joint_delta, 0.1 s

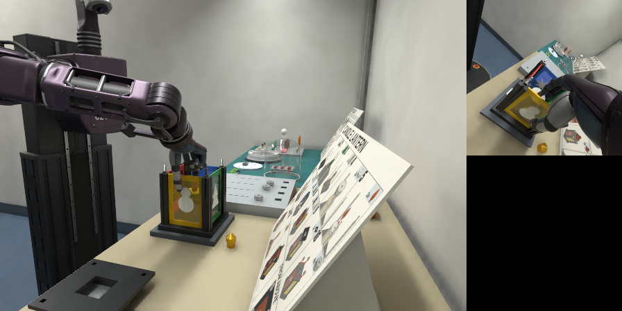R joints 90 41 -100 85 132 -64 -77, 487 -85 101, -1 10 -100, -28 96 10, 49, tips 12 8 104, 20 70 105, 5 70 105, -8 34 54, -18 34 48. Torso joints 641. Base. Camera 900 -563 287, -51 84 -20, 85 52 2

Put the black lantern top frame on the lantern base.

R513505505506503491513499t500501500i500500500m500500500r500500501l500500501 B500500500
